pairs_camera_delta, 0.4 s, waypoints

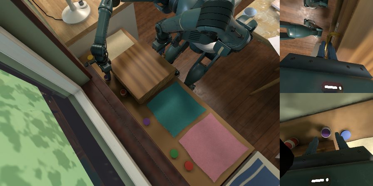R -216 -125 882, -3 44 90, -65 -70 32, 56. L 136 -255 871, 11 34 93, -77 63 -14, 10. Base. Camera 829, -10 -34 -93

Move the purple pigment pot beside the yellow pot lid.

R: position x=-4 y=+18 z=+31 | L: position x=+0 y=+0 z=+0 rotation rx=+0.0 ry=+0.2 rz=+0.4 grip=-2 | base forward=+0 left=+0 turn_left=+0.0
